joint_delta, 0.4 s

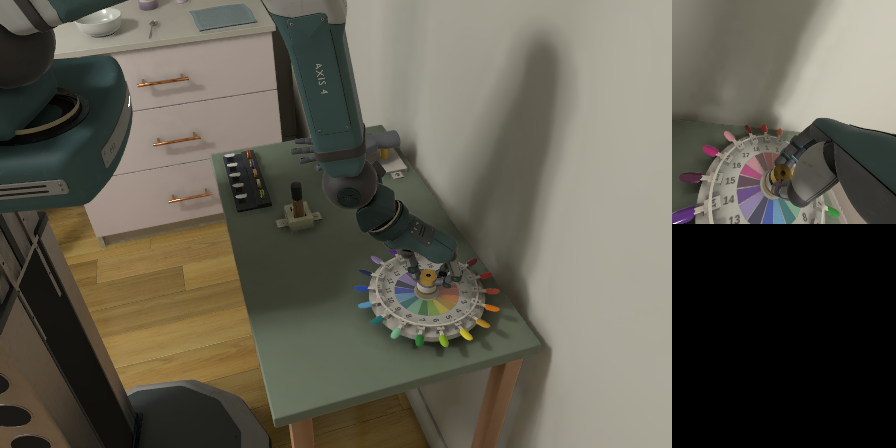R joints 11 59 110 -29 22, 595 -73 868, 11 21 -97, 88 -47 0, 18, tips 7 29 123, 19 59 125, 4 64 124. Torso joints 785. Base. Camera 373 -697 1517, 9 76 -64, 99 -13 -2

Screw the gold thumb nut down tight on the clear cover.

R505499504499501501t500498500i500502500m500502500 B500500500
